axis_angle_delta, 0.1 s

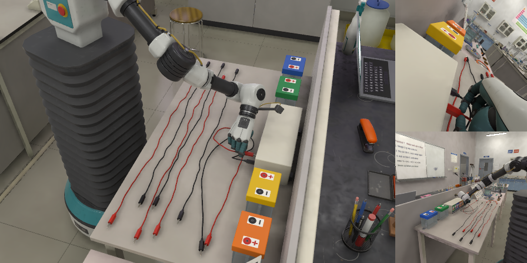R 15 -714 39, -24 -8 -97, -94 -21 25, 0, tips 17 36 106, 20 53 107, 7 45 63, -10 42 56, -22 41 51. Base. Camera -849 -1136 1019, 60 43 -67, 58 -81 0

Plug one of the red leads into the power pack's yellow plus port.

position: 0.1 -0.3 0.0; rotation: -0.88 0.35 0.30 0.1; thumb: 0.0 0.4 -0.2; index: 0.1 -0.5 -0.2; middle: 0.0 0.0 0.0; ring: 0.0 0.0 0.0; little: 0.1 -0.1 0.1
base: 0.0 0.0 0.0
